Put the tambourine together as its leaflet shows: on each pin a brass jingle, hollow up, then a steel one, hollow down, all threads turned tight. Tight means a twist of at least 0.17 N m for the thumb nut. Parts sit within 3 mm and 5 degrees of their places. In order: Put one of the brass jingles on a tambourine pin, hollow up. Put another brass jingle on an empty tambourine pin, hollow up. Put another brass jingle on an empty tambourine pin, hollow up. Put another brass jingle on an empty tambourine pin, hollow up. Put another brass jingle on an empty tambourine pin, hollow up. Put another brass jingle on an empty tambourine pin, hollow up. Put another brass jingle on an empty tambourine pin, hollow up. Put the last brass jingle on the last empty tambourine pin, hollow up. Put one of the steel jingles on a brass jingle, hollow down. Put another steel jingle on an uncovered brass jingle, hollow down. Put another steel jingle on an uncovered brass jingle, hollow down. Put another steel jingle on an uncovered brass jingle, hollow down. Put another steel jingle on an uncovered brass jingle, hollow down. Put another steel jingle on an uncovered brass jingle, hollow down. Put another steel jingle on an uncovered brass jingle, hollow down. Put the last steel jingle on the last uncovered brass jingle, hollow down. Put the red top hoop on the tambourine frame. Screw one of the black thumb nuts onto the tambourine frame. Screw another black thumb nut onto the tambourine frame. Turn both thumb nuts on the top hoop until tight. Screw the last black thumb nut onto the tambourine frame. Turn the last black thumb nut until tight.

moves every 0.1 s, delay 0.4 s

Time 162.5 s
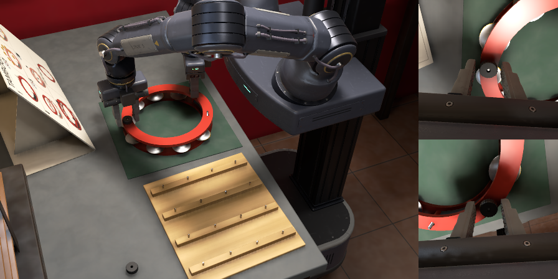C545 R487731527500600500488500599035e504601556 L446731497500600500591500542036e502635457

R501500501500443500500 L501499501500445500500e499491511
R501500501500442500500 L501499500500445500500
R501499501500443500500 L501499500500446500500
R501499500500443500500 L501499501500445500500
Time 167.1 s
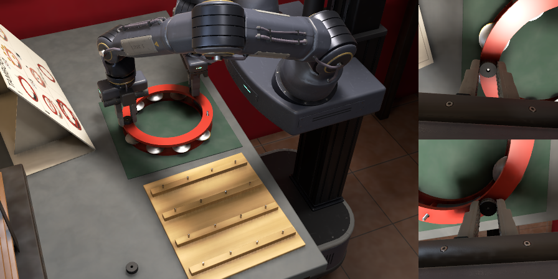C545 R487731527501600500481500598022e501601558 L446731497500600500594500533023e502635457

R501500501501553500500 L502499501500554500500
R501500501501553500500 L502499501500554500500
R501500501500554500500 L501499501500554500500e499513493
R501500501500555500500 L501499501500555500500
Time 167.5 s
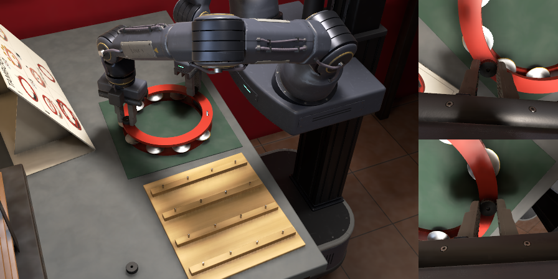C545 R487731527501600500557500582022e509601553 L446731497500600500590500456023e502640453

R500500501500551500513 L501499501500551500513
R501500501500532500500 L501499501500533500500
hold
hold
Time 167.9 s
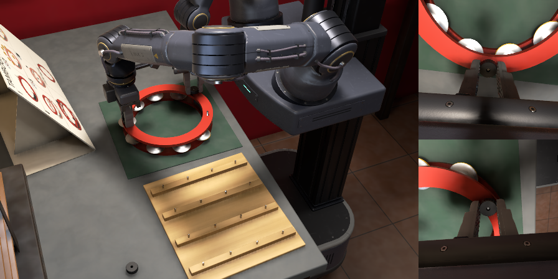C545 R487731527500600500596500528022e517603548 L446731497500600500542500409023e502644450

hold
hold
hold
hold
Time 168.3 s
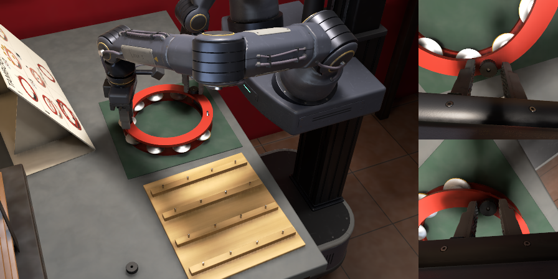C545 R487731527500600499598500479029e523604545 L446731497500600500494500400036e502646449

R500499501501478500500 L500500501500478500500e499499502
R500499501501457501500 L501500501500457500500
R500499501500446501500 L501499501500446500500e499492505
R501499501499446500500 L501499501499446500500
R501500501500444499500 L501499501500444500500
R500500501500446500500 L500499501500446500500e500491506
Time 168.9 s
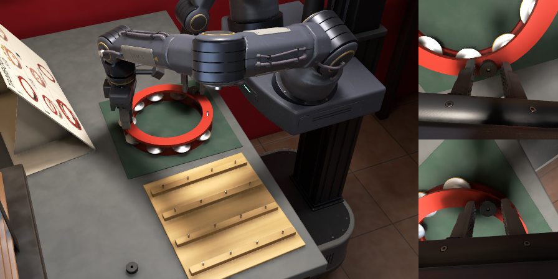C545 R488731527500600500599500490035e522604545 L446731497500600500504500400036e502646449

R500499500500446500500 L501499500500445500500
R501499501500447500500 L501499501500446500500
R501499501500446500500 L501499501500445500500
R501499501500445500500 L501499501500445500500e499492508
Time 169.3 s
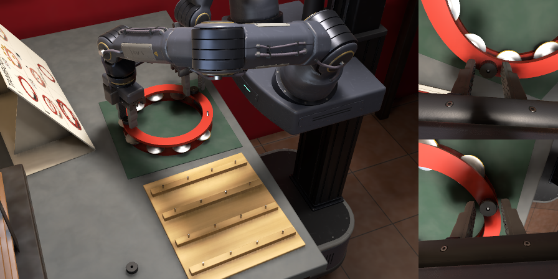C545 R487731528500600500577500563035e513602550 L446731497500600500574500432036e502642452

R500500501500446500500 L500499500500445500500
R500500500500446500500 L500499500500445500500
R501499501500446500500 L501499501500445500500
R501499501500446500500 L501499501500446500500
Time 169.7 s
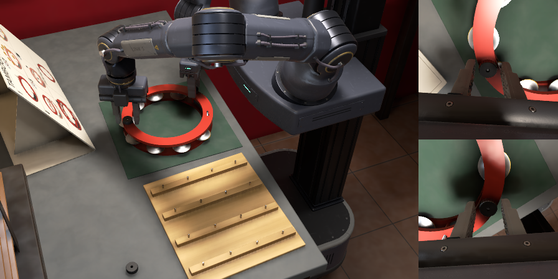C545 R487731528500600500510500599035e506601555 L446731497500600500600500504036e502637455

R501500501500446500500 L501499501500446500500e499492509
R501500500500446500500 L501500501500446500500
R501499500500447500500 L501500500500446500500
R501499501500446500500 L501499501500445500500
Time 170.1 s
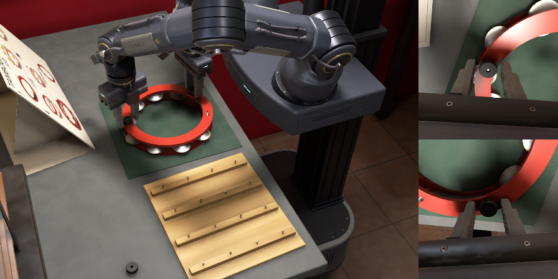C545 R487731527500600500437500577035e498601559 L446731497500600500567500574036e502632459

R501500501500446500500 L501499501500446500500
R501500501500445500500 L500499500500445500500
R500500500500446500500 L500499500500445500500e500493512
R500499501500446500500 L501499500500445500500
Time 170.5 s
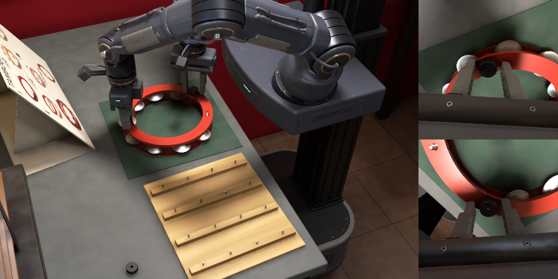C545 R487731527500600500400500510035e490603564 L446731497500600500495500600036e502628464

R501499500500445500500 L501499500500445500500
R501499501500446500500 L501499501500446501500
R501500500500446500500 L501499501500446500500
R501500501500446500500 L501499501500446500500e499494516
